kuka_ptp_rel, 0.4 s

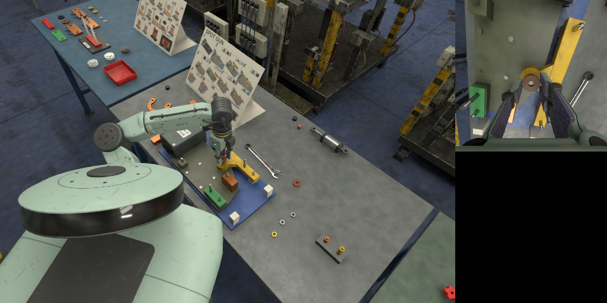R joints -55 106 71 119 -112 -98 42, 614 -53 98, 1 0 -100, 94 -34 1, 32. Torso joints 613. Base. Camera -41 -262 1005, 59 17 -79, 28 -96 0

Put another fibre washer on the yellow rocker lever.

PTP_REL {A1 -0.31, A2 -1.12, A3 0.83, A4 0.88, A5 1.18, A6 0.86, A7 -0.14}
GRIP(22.2)
